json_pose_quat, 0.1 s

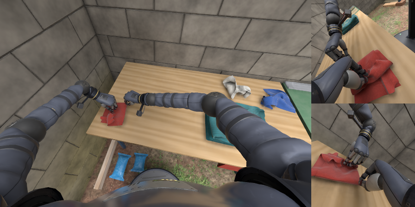R 586 141 853, 22 39 -89, 44 77 45, 0, tips 15 41 125, 17 51 126, 7 44 71, -10 40 63, -21 39 57. L 558 243 832, 0 0 -100, 16 99 0, 0, tips 15 -38 124, 22 -52 126, 3 -52 126, -13 -47 122, -28 -49 109. Base. Head -5 55. Camera 122 -6 1496, 57 -5 -82, -9 -100 0
{"right": {"position": [0.586, 0.141, 0.853], "rotation": [0.058, 0.250, 0.940, 0.224], "gripper": 0.000, "thumb": [0.015, 0.041, 0.125], "index": [0.017, 0.051, 0.126], "middle": [0.007, 0.044, 0.071], "ring": [-0.010, 0.040, 0.063], "little": [-0.021, 0.039, 0.057]}, "left": {"position": [0.558, 0.243, 0.832], "rotation": [0.000, 0.080, 0.997, -0.001], "gripper": 0.000, "thumb": [0.015, -0.038, 0.124], "index": [0.022, -0.052, 0.126], "middle": [0.003, -0.052, 0.126], "ring": [-0.013, -0.047, 0.122], "little": [-0.028, -0.049, 0.109]}, "base": [0.000, 0.000, 0.000], "head": [-0.088, 0.960]}

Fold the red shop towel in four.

{"right": {"position": [0.597, 0.158, 0.845], "rotation": [0.061, 0.236, 0.940, 0.239], "thumb": [0.015, 0.045, 0.123], "index": [0.018, 0.046, 0.124], "middle": [0.007, 0.044, 0.069], "ring": [-0.010, 0.041, 0.061], "little": [-0.021, 0.040, 0.055]}, "left": {"thumb": [0.019, -0.071, 0.108], "index": [0.019, -0.030, 0.116], "middle": [0.005, -0.041, 0.120]}, "head": [-0.085, 0.960]}
